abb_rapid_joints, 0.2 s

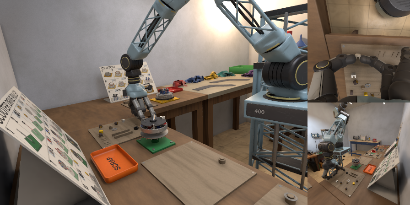R joints 27 40 -40 103 32 49 -162, 422 -548 15, 0 0 -100, 19 98 0, 8, tips 0 -19 158, 30 119 161, 0 12 160, -30 118 162. Torso joints 390. Base. Camera 950 187 321, -64 -73 -26, -73 67 -9
MoveAbsJ [27.3,39.6,-39.7,103.4,32.5,49.0,-161.9], vmax, fine, tool0;
g_MoveTo 8.4;
Set_thumb [0.0,-19.3,158.2];
Set_index [30.3,119.3,161.5];
Set_middle [0.0,12.4,160.2];
Set_ring [-30.3,118.2,162.4];
Set_torso [389.7];
Set_base [0.0,0.0,0.0];

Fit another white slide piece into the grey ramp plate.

MoveAbsJ [27.1,38.9,-40.0,103.5,31.9,49.5,-161.6], vmax, fine, tool0;
g_MoveTo 0.0;
Set_thumb [0.0,-13.3,155.4];
Set_index [30.3,111.3,167.5];
Set_middle [0.0,3.4,156.4];
Set_ring [-30.3,110.2,168.4];
